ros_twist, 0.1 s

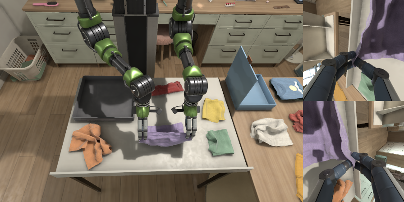R 531 31 138, 75 -1 -66, 66 0 75, 0, tips 0 -4 146, 12 4 148, -12 4 147. L 530 242 138, 75 -1 -66, -66 0 -75, 0, tips 0 5 146, 12 -3 148, -12 -3 147. Base. Camera 828 35 868, -55 5 -83, 4 100 3

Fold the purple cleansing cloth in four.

right_twist: {linear: {x: 0.011, y: 0.001, z: -0.013}, angular: {x: -0.01, y: 0.03, z: 0.00}}
right_gripper: {position: 0.000}
right_thumb: {thumb_x: 0.000, thumb_y: 0.000, thumb_z: 0.000}
right_index: {index_x: 0.000, index_y: 0.000, index_z: 0.000}
right_middle: {middle_x: 0.000, middle_y: 0.000, middle_z: 0.000}
left_twist: {linear: {x: 0.011, y: 0.003, z: -0.016}, angular: {x: -0.01, y: 0.05, z: 0.00}}
left_gripper: {position: 0.000}
left_thumb: {thumb_x: 0.000, thumb_y: 0.000, thumb_z: 0.000}
left_index: {index_x: 0.000, index_y: 0.000, index_z: 0.000}
left_middle: {middle_x: 0.000, middle_y: 0.000, middle_z: 0.000}
cmd_vel: {linear: {x: 0.000, y: 0.000}, angular: {z: 0.00}}
